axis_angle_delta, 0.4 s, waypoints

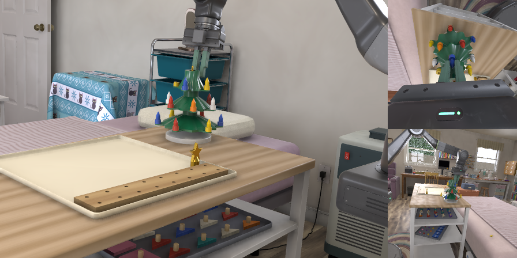R 692 41 982, -10 23 -97, -92 -38 1, 10. Base. Camera -381 1074 1158, 70 -67 -22, -68 -73 6

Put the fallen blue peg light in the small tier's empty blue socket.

position: 0.1 0.0 -0.5; gripper: 1.0
base: 0.0 0.0 0.0
